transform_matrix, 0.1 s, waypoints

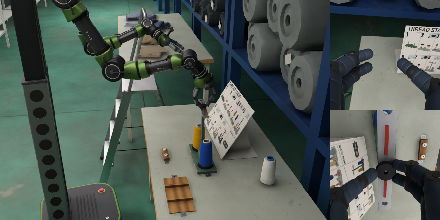R 644 -394 1053, 0 0 -100, -99 14 0, 19, tips 0 -19 144, 12 18 146, -12 17 146. L 697 113 1163, 80 -18 -57, -22 -98 0, 36, tips 0 27 146, 12 -26 146, -12 -26 147. Base. Camera 44 -1885 1802, 24 87 -44, 96 -27 -2
right matrix: -0.136 -0.991 0.000 0.644 -0.991 0.136 -0.001 -0.394 0.000 0.000 -1.000 1.053; gripper: 0.019; thumb: 0.000 -0.019 0.144; index: 0.012 0.018 0.146; middle: -0.012 0.017 0.146
left matrix: 0.558 -0.219 0.800 0.697 -0.121 -0.976 -0.183 0.113 0.821 0.005 -0.571 1.163; gripper: 0.036; thumb: 0.000 0.027 0.146; index: 0.012 -0.026 0.146; middle: -0.012 -0.026 0.147
base: 0.000 0.000 0.000

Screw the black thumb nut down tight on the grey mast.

right matrix: -0.134 -0.991 0.000 0.643 -0.991 0.134 -0.001 -0.393 0.001 0.000 -1.000 1.055; gripper: 0.005; thumb: 0.000 -0.011 0.141; index: 0.012 0.010 0.144; middle: -0.012 0.011 0.144
left matrix: 0.558 -0.219 0.800 0.696 -0.120 -0.976 -0.183 0.113 0.821 0.006 -0.571 1.164; thumb: 0.000 0.027 0.145
base: -0.001 0.000 0.000
